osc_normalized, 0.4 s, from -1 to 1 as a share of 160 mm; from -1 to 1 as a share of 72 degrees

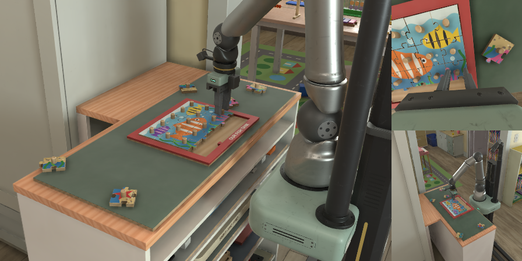R 357 -78 44, 1 0 -100, -10 -99 0, 30. Base. Camera -223 1082 643, 44 -77 -46, -86 -51 3

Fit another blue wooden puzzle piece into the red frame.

[0.134, 0.295, 0.150, 0.000, -0.002, 0.110, 0.46, 0.000, 0.000, 0.000]
